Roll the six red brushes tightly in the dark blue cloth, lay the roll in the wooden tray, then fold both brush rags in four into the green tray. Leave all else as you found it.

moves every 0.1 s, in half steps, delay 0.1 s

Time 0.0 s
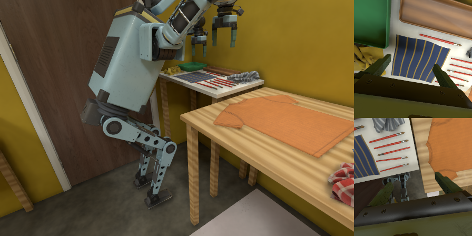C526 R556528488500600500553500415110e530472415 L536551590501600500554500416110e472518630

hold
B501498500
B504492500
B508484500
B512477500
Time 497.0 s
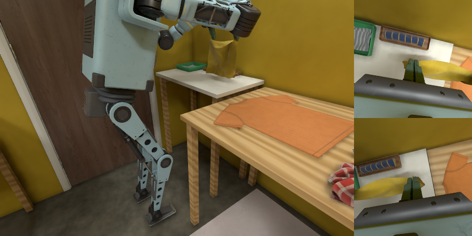C526 R583523525533592521553500416002e562501442 L558521565534592522554501416002e480520563

R506482498502500496500 L504482499e504488507
L500496500
hold
R500500500
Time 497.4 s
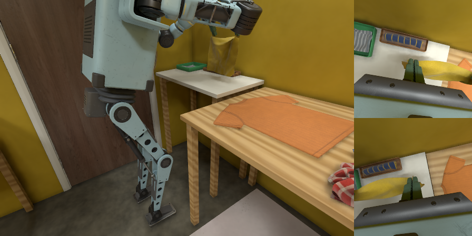C526 R584520525536591523554500416002e563499441 L558518565536591522554500416002e480517565

hold
hold
hold
hold
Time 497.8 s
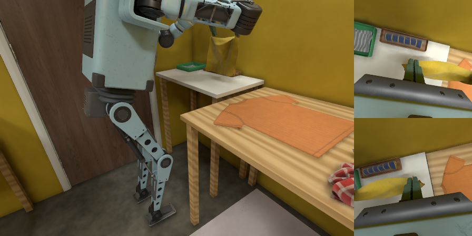C526 R584520525536591523554500416002e563499441 L558518565536591522554500416002e480517565

hold
hold
hold
hold
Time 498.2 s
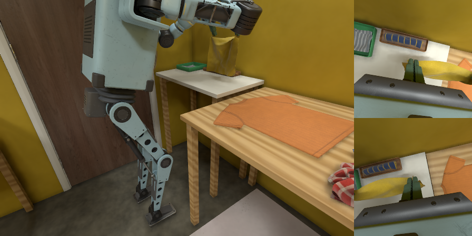C526 R584520525536591523554500416002e563499441 L558518565536591522554500416002e480517565

hold
hold
hold
hold
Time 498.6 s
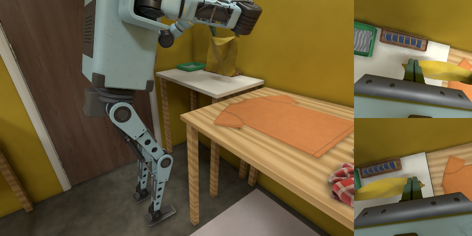C526 R584520525536591523554500416002e563499441 L558518565536591522554500416002e480517565

hold
hold
hold
hold
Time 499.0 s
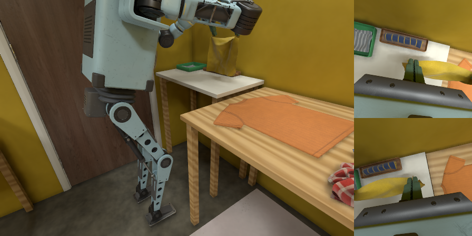C526 R584520525536591523554500416002e563499441 L558518565536591522554500416002e480517565

hold
hold
hold
hold
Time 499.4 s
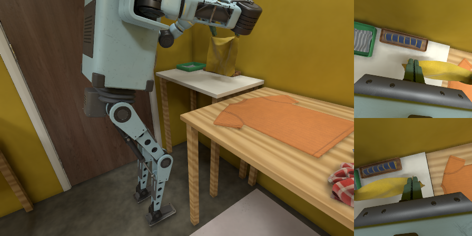C526 R584520525536591523554500416002e563499441 L558518565536591522554500416002e480517565

hold
hold
hold
hold
R512502505502498499500 L512500505503500497500
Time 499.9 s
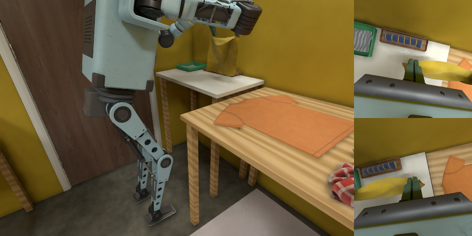C526 R584520525536591523554500416002e563499441 L558518565536591522554500416002e480517565

R525504511503498495500 L526502512503500495500
R538508518505500491500 L538508518505500491500
R545514520507500489500e500500497 L544516518507500489500
R526530509 L525532508505500493500
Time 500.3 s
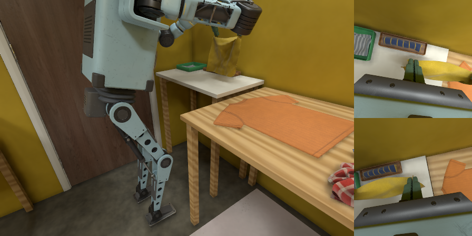C526 R589521527539589525554500416002e563499442 L563519567539589525554500416002e481516565

R500546494502500499500 L500546497502500499500
R481552487500500503500 L481552487498500501500
R474548485497500505500 L473548483497500505500
R470548480495500507500 L469548482496500508500
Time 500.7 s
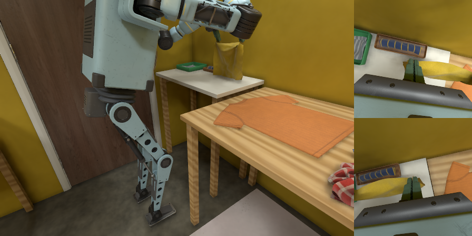C526 R590529527541588526554500416002e562503439 L565528567541587526554500416002e478521564

R469548479495500507500 L468548480494500508500
R468548477494500508500 L468546477494500508500
R465544477495500509500 L465544477496500508500
R464542478495500509500 L462542477496500508500
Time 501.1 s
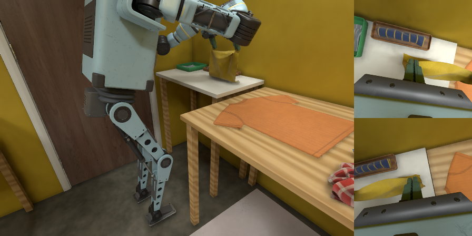C526 R584540522536590523554500416002e561509436 L558538563536591522554500416002e474529563

R464542476494500508500e496516483 L462540477494500508500
R463540474494500508500e496514480 L461540475495498509500
R461540475495500509500 L463542474495498509500
R461540475495498509500 L463540474495500509500
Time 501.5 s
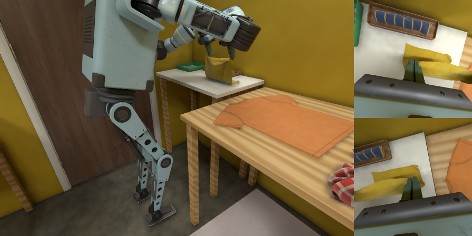C526 R575549517530593519554500416002e560513431 L550547558530593520554500416002e468535561

R463540474494500508500 L461538475493500511500
R461536475492500509500 L460536474492500509500
R458534475492500512500 L457536474493500511500
R457534474492500512500 L457534474492500512500e477516504
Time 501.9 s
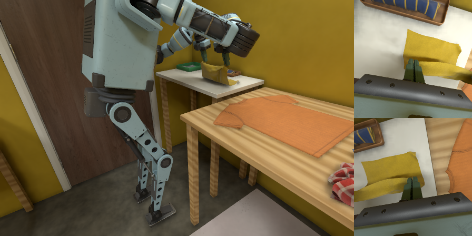C526 R565558511523596514554500416002e557519427 L540557551523596514554500416002e461543558

R458534472492500512500 L458532472492500512500e477506522
R458534472492500512500 L457534474492500512500e478502529
R457532471493500511500 L456532472492500512500e478502526
R454532470492498512500 L454530470492500512500e480504522
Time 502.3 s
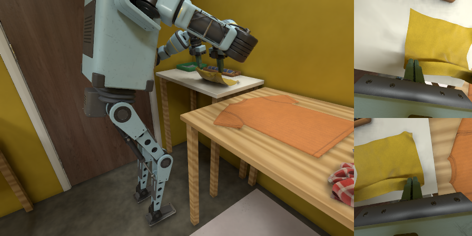C526 R557565506515599509554500416002e556521425 L532563546515598510554500416002e458544562

R456530472492498512500 L456528469492500512500e480504517
R454530470492500512500 L454530470492500515500e480504514
R457526471492500512500 L456526472492500512500e481504511
R465522477493500511500 L462522477493500511500e484506509
